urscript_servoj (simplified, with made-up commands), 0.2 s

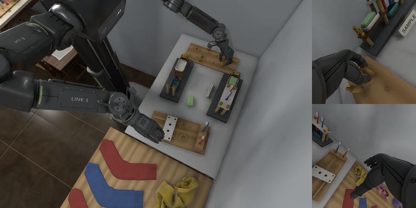R joints -30 128 2 125 46 -28 89, 470 -320 336, 0 0 -100, 100 0 0, 81, tips 13 -10 103, 18 89 104, 3 90 105, -11 90 102, -24 88 86. L joints 37 27 -34 41 62 -35 -31, 613 316 51, 0 0 -100, -95 31 0, 26, tips 12 -20 104, 20 -58 105, 5 -58 105, -8 -34 55, -18 -33 50. Torso joints 923. Base. Camera 613 -443 978, -25 32 -92, 88 46 -8
right: servoj([-0.5277, 2.2346, 0.0359, 2.1844, 0.7969, -0.4905, 1.5504])
right: rq_move(0)
right: set_thumb([0.013, -0.010, 0.103])
right: set_index([0.018, 0.089, 0.104])
right: set_middle([0.003, 0.090, 0.105])
right: set_ring([-0.011, 0.090, 0.102])
right: set_little([-0.024, 0.088, 0.086])
left: servoj([0.6385, 0.4683, -0.6000, 0.7133, 1.0828, -0.6118, -0.5415])
left: rq_move(174)
left: set_thumb([0.012, -0.020, 0.104])
left: set_index([0.020, -0.058, 0.105])
left: set_middle([0.005, -0.058, 0.105])
left: set_ring([-0.008, -0.034, 0.055])
left: set_little([-0.018, -0.033, 0.050])
set_torso([0.923])
set_base([0.000, 0.000, 0.0000])

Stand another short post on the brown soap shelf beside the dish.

left: servoj([0.6385, 0.4683, -0.6006, 0.7136, 1.0813, -0.6120, -0.5397])
left: rq_move(205)
left: set_thumb([0.012, -0.025, 0.104])
left: set_index([0.020, -0.053, 0.105])
left: set_middle([0.005, -0.053, 0.105])
left: set_little([-0.017, -0.033, 0.050])
set_base([0.000, 0.000, -0.0001])
